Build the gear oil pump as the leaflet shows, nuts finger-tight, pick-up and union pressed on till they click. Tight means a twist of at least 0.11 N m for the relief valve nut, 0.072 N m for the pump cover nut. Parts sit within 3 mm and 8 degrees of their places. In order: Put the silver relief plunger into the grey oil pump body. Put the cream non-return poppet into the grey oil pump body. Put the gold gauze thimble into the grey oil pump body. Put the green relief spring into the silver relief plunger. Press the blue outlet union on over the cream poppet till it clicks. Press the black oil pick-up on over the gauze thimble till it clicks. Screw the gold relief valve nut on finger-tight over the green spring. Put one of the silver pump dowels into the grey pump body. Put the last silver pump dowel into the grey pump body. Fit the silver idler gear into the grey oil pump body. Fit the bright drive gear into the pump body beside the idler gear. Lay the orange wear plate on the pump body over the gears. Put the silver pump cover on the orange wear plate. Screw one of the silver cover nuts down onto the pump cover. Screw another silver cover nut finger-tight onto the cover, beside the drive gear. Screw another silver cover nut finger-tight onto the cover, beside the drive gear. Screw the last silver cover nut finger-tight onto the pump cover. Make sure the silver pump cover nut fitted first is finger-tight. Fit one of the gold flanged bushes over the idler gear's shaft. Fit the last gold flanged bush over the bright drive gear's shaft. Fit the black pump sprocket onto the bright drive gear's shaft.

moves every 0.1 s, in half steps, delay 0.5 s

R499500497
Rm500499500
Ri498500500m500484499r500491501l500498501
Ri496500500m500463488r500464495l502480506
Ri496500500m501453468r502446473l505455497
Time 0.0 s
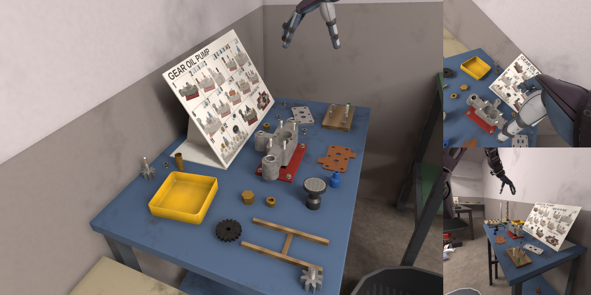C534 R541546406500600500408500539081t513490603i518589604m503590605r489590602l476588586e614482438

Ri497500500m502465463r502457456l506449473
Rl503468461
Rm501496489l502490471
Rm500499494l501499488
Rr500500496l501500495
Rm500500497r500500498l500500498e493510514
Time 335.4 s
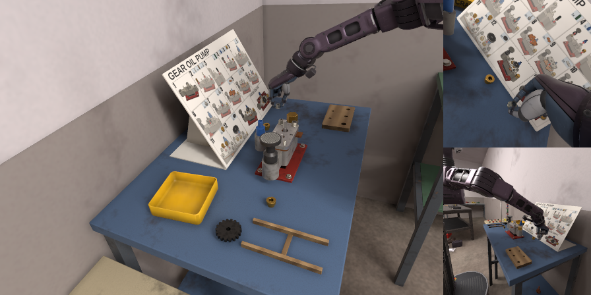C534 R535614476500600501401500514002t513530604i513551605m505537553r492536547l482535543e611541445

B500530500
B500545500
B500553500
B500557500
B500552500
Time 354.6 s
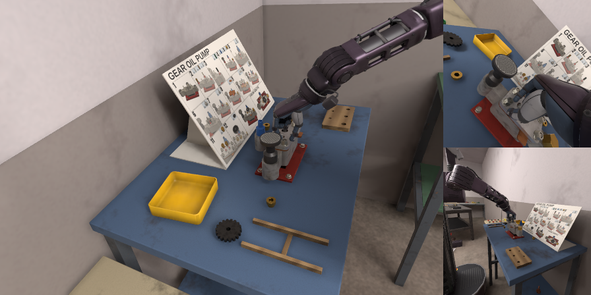C534 R530603408500600500404500526006t513526605i513554605m506536562r492534556l482532550e616535410

R521500538t501502499
R495502547
R473502526t499499500
R461498486
R477498456
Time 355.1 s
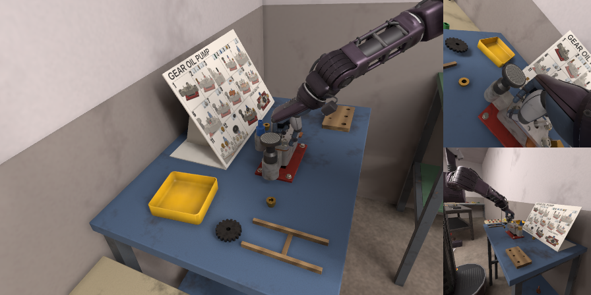C534 R530602402500600500404500526007t513525605i513552605m506536562r492534556l482532550e613536410

R504498447
R526498472t506505500
R538500508
R521500538
R495500547
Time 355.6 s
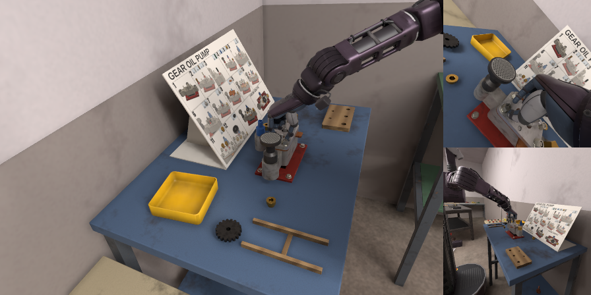C534 R527603406500600500404500527010t507521605i513551605m506536562r492534556l482532550e612536411

R471502526e471496507
R461500486
R479498462
R503498456
R509498468i500503501
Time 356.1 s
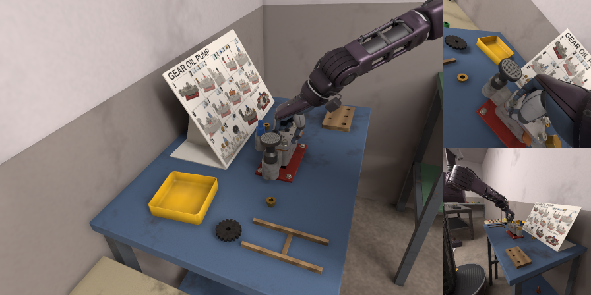C534 R531602406500600500403500526008t513526604i513556606m506536562r492534556l482532550e617536410

Rt505506499i500501500
Rt501502500
Rt499500500
Rt499499500
hold
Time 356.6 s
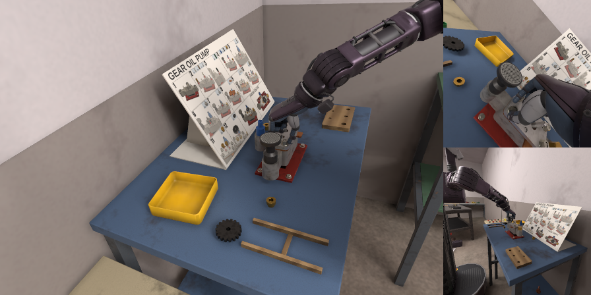C534 R528602403500600500404500526008t511523605i513552605m506536562r492534556l482532550e612536411

R501500498500496500500t500497500i499503500
R504502505501472498500t500497500
R507502514499448497500i500503500
R504500515500434500500
R502498511499436502500
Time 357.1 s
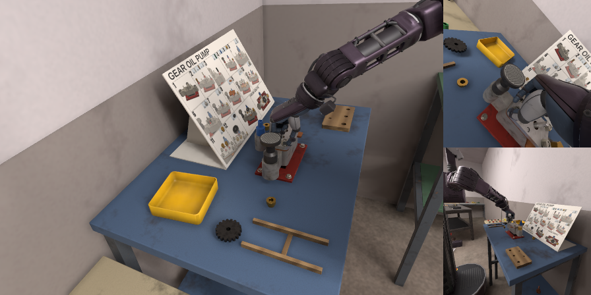C534 R528602402500600500404500526006t513526604i513553605m506536562r492534556l482532550e613536410

R501498503499458502500
R498498499500482500500
hold
hold
R501500496502500501500t500505500i500496500
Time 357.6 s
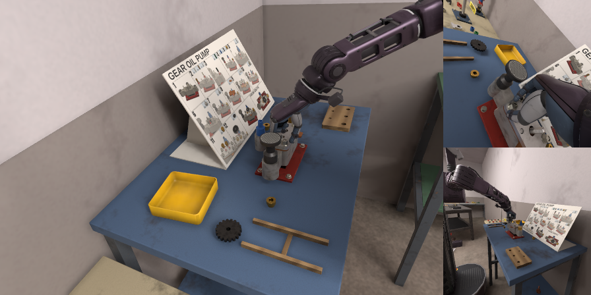C534 R529603405501600500400501491011t512523604i513556605m506536562r492534556l482532550e614535410

R499500494501500503500
Rt500505500i500496500
Rt500505500i500496500
Rt500499500i500496500
Rt500499500i500496500
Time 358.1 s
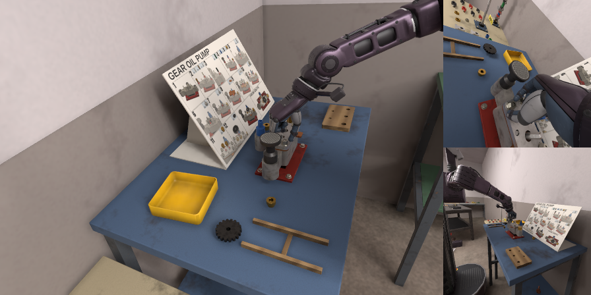C534 R529603405501600500402501478011t512523604i513556605m506536562r492534556l482532550e613535410

Rt501506498i501496499
Rt502518494i503486494m500500498r500500498l501501498
Rt503527489i504478489m500500497
Rt504528487i505475487r500500497
Ri504476487m500500497l500500498
Rm500500497r500500498
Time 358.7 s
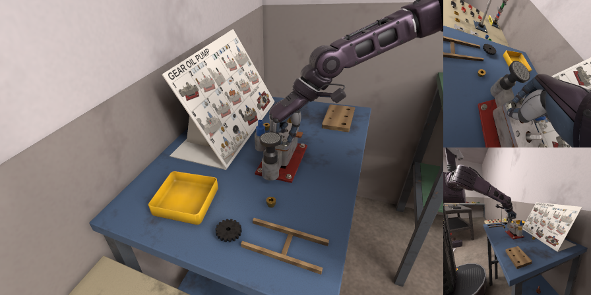C534 R529603405499600500402499478004t512526605i513550606m506536562r492534556l482532550e613535410

Rr500500498l500500498
R497498498500506500500m500500497r500500498l501500498
R497498498500518500500
R498498499500526500500m500500497r500500498l500500498
R498498499500530500500
R498498499500530500500
R498498499500530500500i505477488m500501499r500501498l500501499
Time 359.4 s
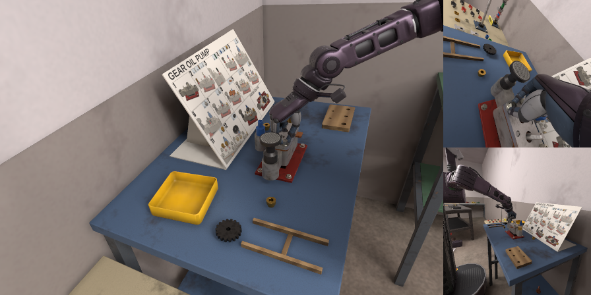C534 R529603405499600500402499478001t512529604i513549605m506537557r492534552l482533547e613535410

R498498499500530500500
R498498499500530500500t508527487m500501499l500501499
R498498499502530501500
R500498500502530501500t510527487r499501499l500501499
R499498502500526500500
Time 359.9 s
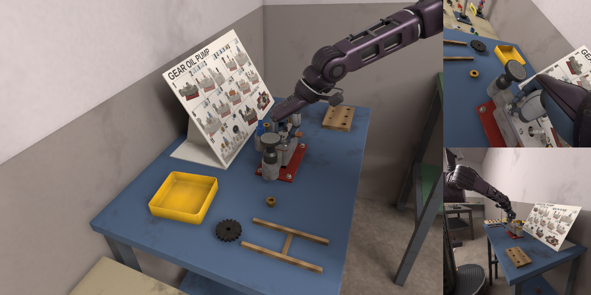C534 R529603405500600500400500499001t510529604i514548604m506537554r492534549l482533544e614535410

R499498502500520500500
R500498500501514498500
R498500499500500500500
Rt511528487i504478489
hold
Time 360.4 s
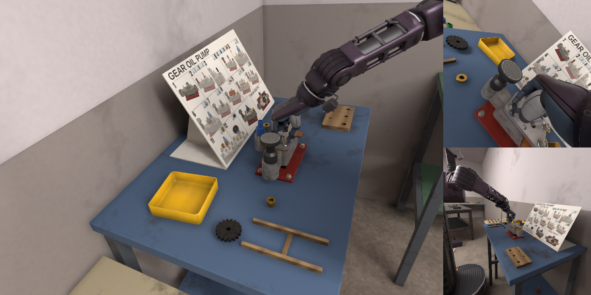C534 R529603405499600500404499526001t508529604i513548604m506538553r492535547l482535543e614536410

hold
Rt512529487
hold
R499500497500504500500
R499498497500510500500
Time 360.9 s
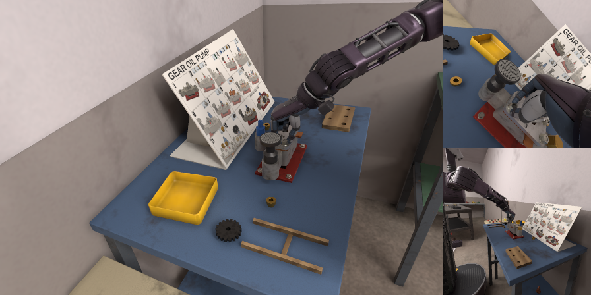C534 R529603405499600500405499531001t508529604i514547604m506538553r491536547l482535543e614536410

R499498497500514500500
R498500499500514500500t513528486i503478488
R498500499500512500500
hold
hold
Rt513527487i503479489
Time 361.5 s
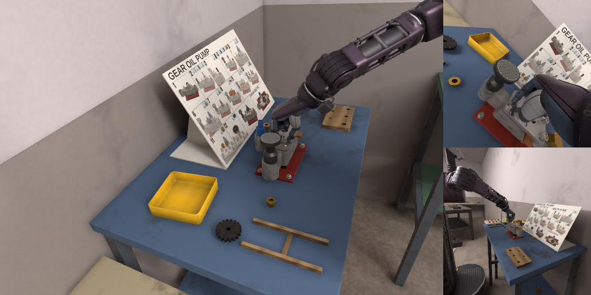C534 R529603405499600500406499535001t509529604i515548605m506538553r491536547l482535543e614536410

Rt507514495i501490496
Rt500499500i500501500
Rt500498500i500502500
Rt501496500i500504500
Rt502494500i499507500m500499503r500500501l500499502
Rt504494500i499507500m500500505r500499503l500499503
Rt503497500i498503500m500500505r500497504l501498505
